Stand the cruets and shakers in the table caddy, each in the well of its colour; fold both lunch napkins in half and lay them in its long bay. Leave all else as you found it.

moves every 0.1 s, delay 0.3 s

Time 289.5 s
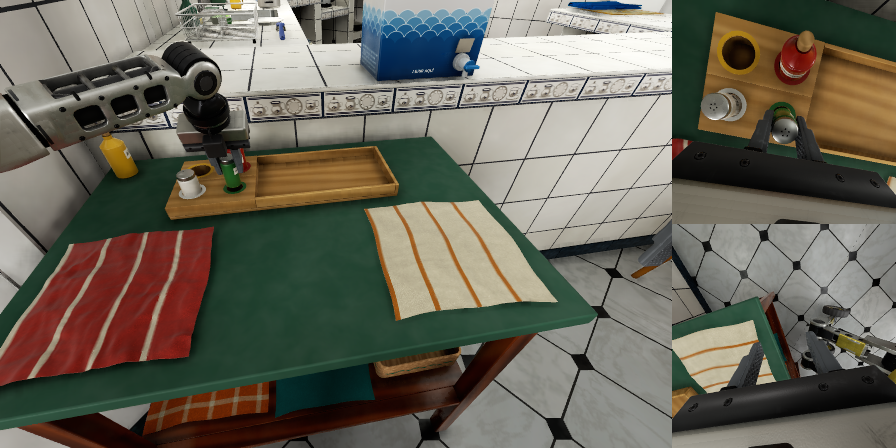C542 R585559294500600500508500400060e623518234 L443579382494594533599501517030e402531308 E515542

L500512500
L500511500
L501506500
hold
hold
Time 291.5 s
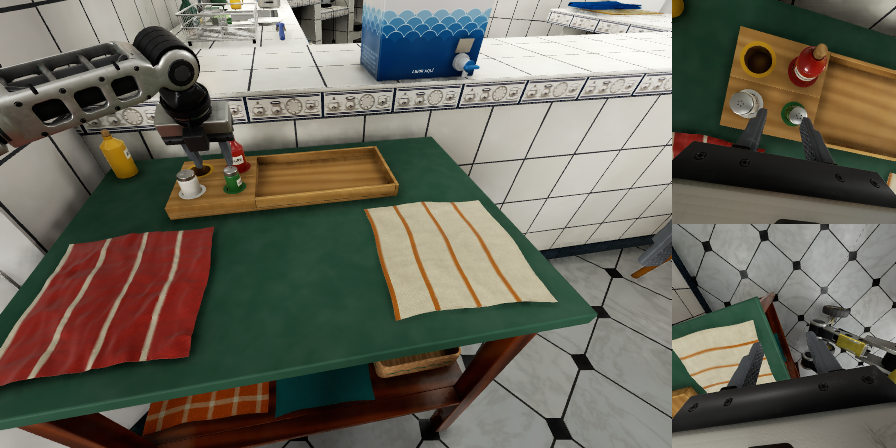C542 R585559294500600500508500400060e623518234 L433571380491591540598501520047e394528302 E515542

L447500514511496503536
L447499513511496503500
L447499513511497503500
L447499513511496503500
L448499513511496502500
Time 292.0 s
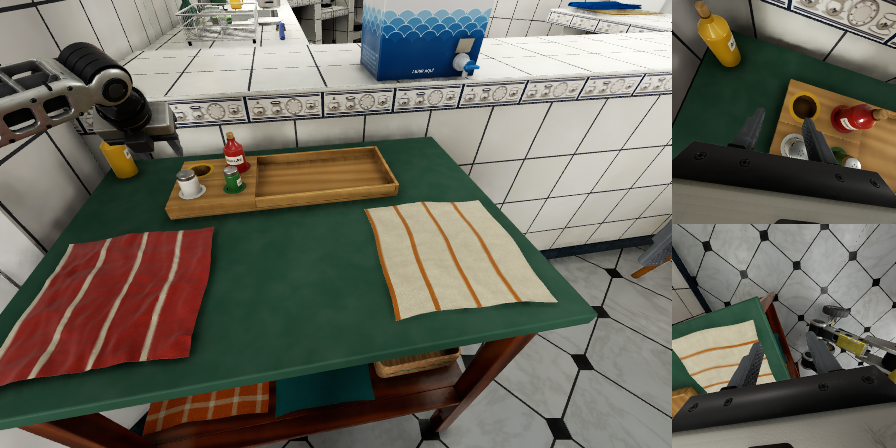C542 R585559294500600500508500400060e623518234 L403571388483580557596502526082e384530291 E515542

L451499512510497502500
L460499509508497502500e496499494
L474499506506498502500e498498497
L486499504e499498498
L493500502
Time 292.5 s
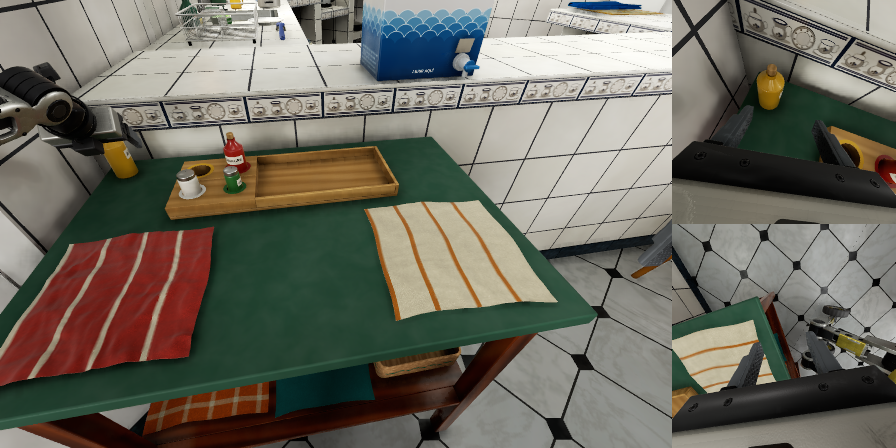C542 R585559294500600500508500400060e623518234 L375570395475566571594500533083e380531285 E515542

L497500501501500500500
L499500500
hold
hold
hold
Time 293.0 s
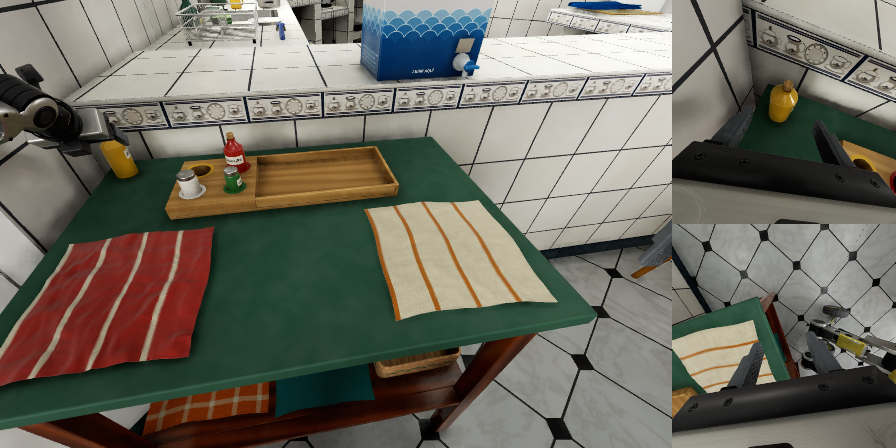C542 R585559294500600500508500400060e623518234 L372570396475564572594500533083e380531284 E515542

hold
L499504504
L496508509
L494514515
L493517520
L492518521
L492518520
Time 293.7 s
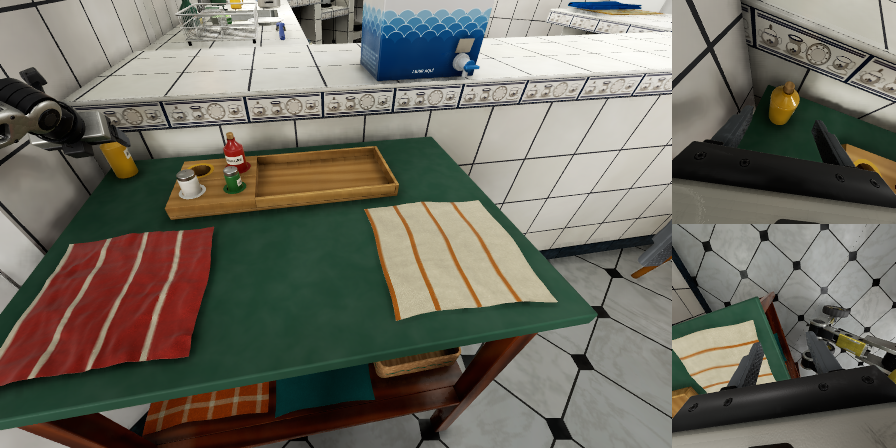C542 R585559294500600500508500400060e623518234 L370573400475564572594500533083e382532288 E515542

L494515517
L496513514
L496509510
L497506507500499500462
L498503504
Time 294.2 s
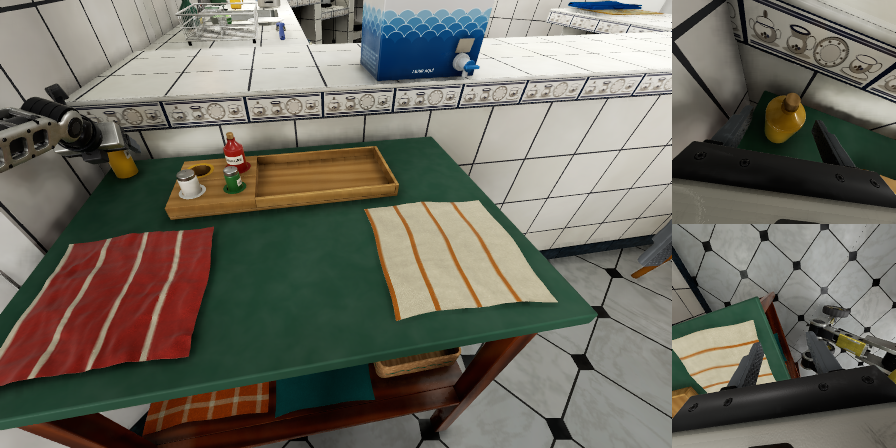C542 R585559294500600500508500400060e623518234 L367582410475564572594500533083e392536300 E515542

hold
L500500501
hold
hold
L500500500500500501495
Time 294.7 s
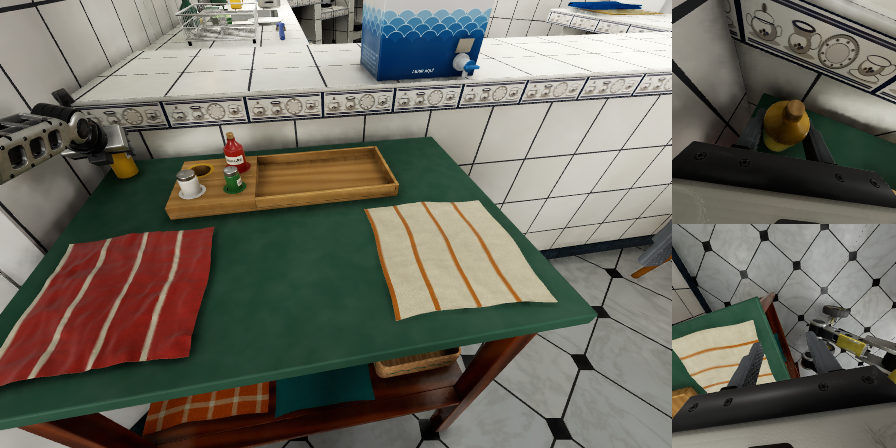C542 R585559294500600500508500400060e623518234 L366584412474564572594500534048e396538303 E515542

hold
hold
hold
hold
L500493500500500500504
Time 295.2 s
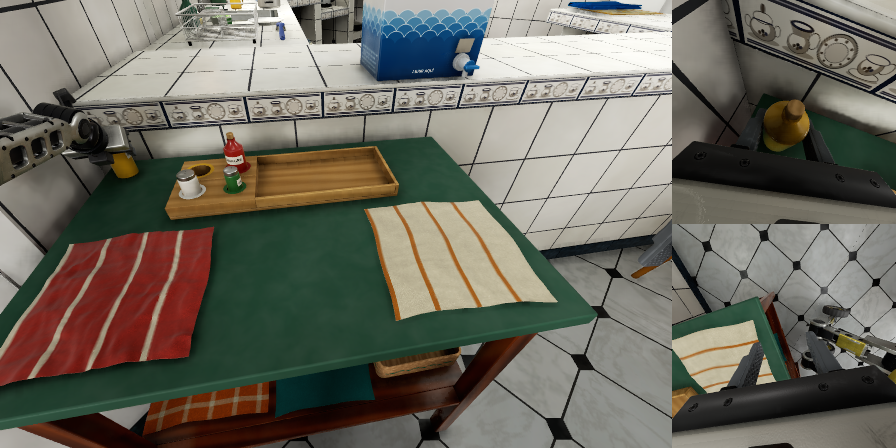C542 R585559294500600500508500400060e623518234 L366584412474564572594500534048e396538303 E515542

L502485500
L510475498
L520471496
L532476494
L543484492
L548492492
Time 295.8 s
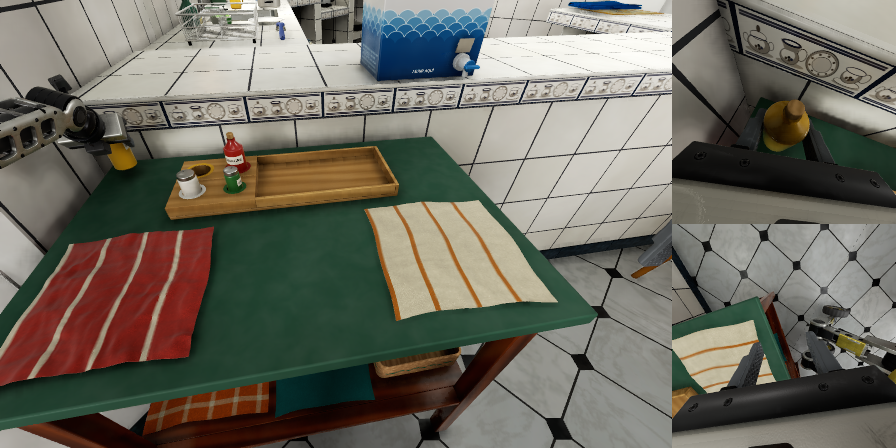C542 R585559294500600500508500400060e623518234 L371575411474564572594500534048e392534300 E515542

L549497492e498495497
L550501491
L549502491
L546505492
L541506493
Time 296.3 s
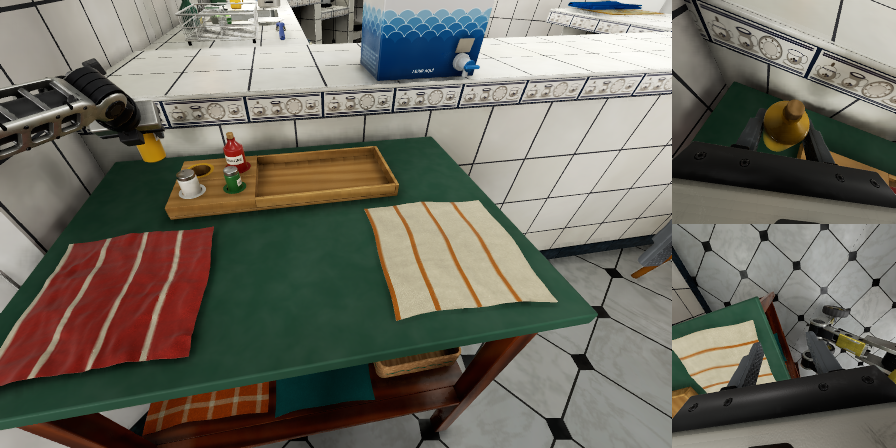C542 R585559294500600500508500400060e623518234 L399571406474564572594501534048e390531298 E515542

L530505495
L518503497
L509502498
L504501499
hold
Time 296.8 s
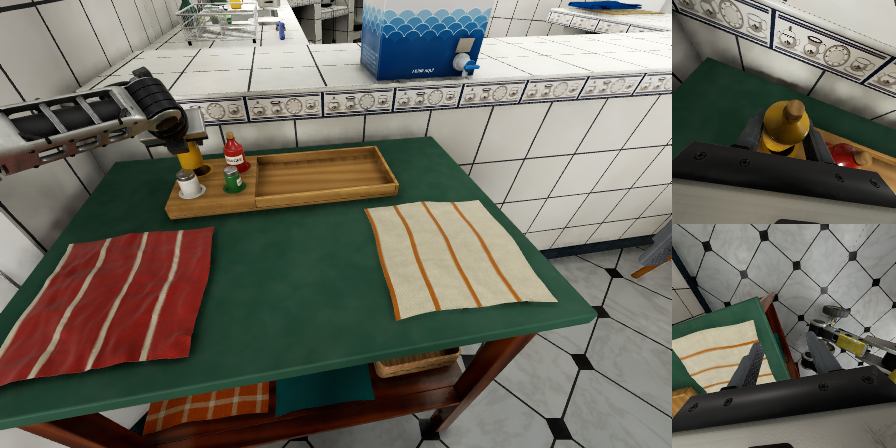C542 R585559294500600500508500400060e623518234 L415573403474564572594501534048e393533301 E515542

L501500500
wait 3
L500503500
L500506500501500499500
L500507500
L500508500500500500500
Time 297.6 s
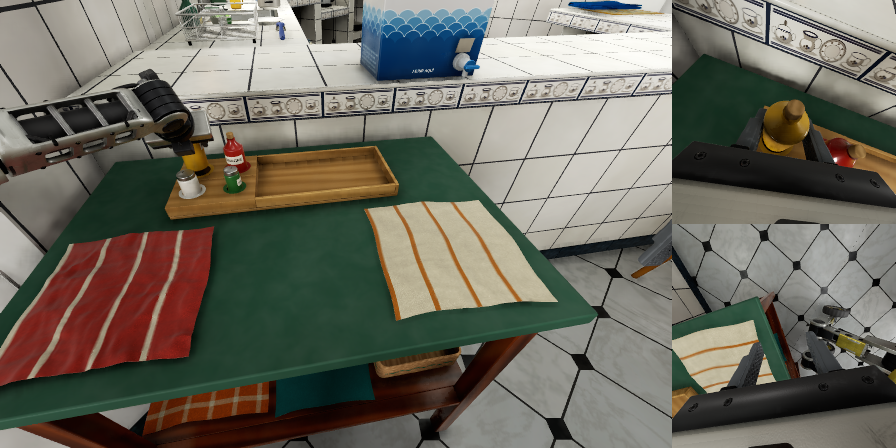C542 R585559294500600500508500400060e623518234 L417574403474564572594500534048e394533302 E515542

L500509500
L500510500
L500511500
L500511499
hold
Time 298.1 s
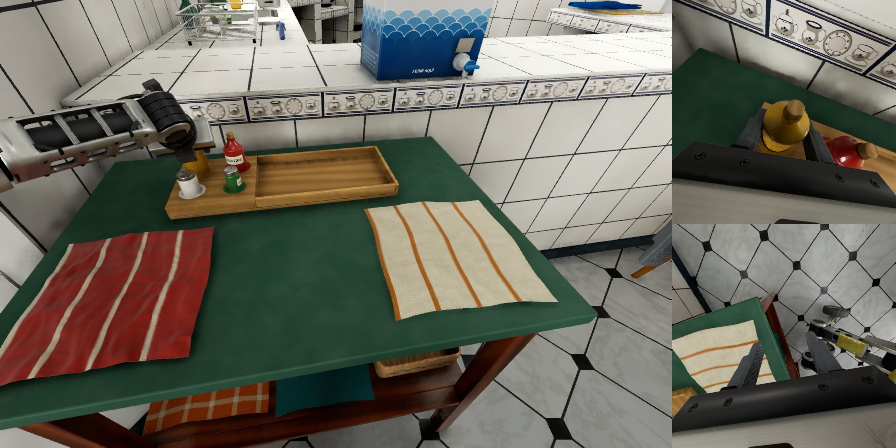C542 R585559294500600500508500400060e623518234 L416579403474564572594500534048e394535302 E515542

L500501500
hold
hold
R499503506 L500500500500500500517
R497507514 L500499499e499497499
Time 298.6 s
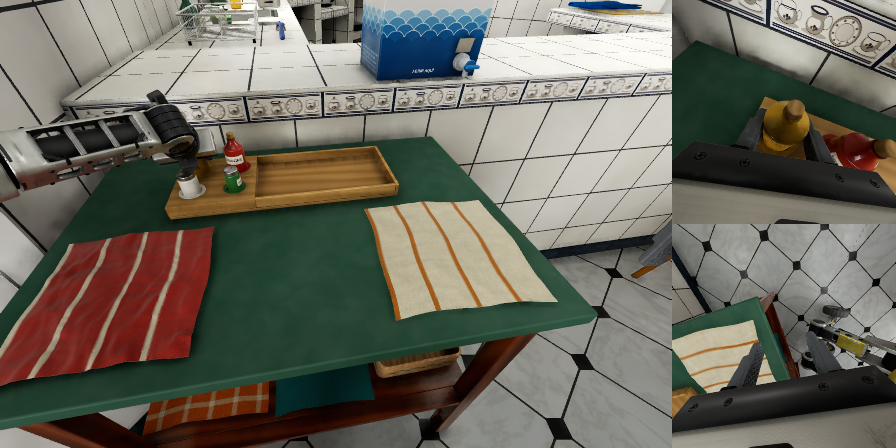C542 R585559294500600500508500400060e623518234 L416582403474564572594500534048e394536302 E515542

R494512525 L502495494e497494498
R492516533500499500500 L504490488
R492519539 L507484481
R491521542 L509478476
R490521544 L513476473499502500500
